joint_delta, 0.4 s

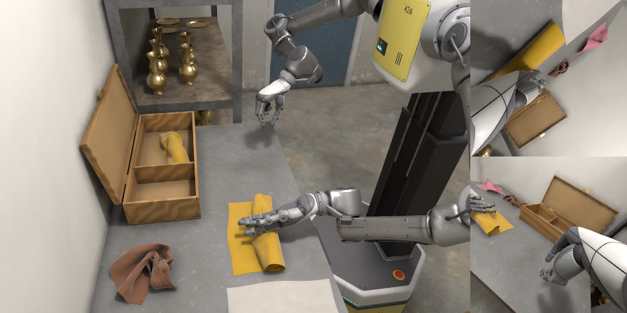R joints 49 45 -86 135 4 -79 97, 481 -30 131, 9 19 -98, 97 21 13, 8, tips 16 33 134, 16 68 136, 7 47 80, -11 43 71. L joints 15 60 -68 97 -74 -60 -45, 567 342 135, 79 -3 61, -61 -2 79, 30, tips 30 -104 101, 28 -154 106, 5 -148 125, -19 -155 107. Torso joints 789. Base. Camera 710 924 742, -9 -78 -61, -99 12 0

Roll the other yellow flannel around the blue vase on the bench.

R501499500499502500500499t500500500i500500500m500500500r500500500 L515485501464501517507502t500500500i502498497m500498498r500499499 B500500500
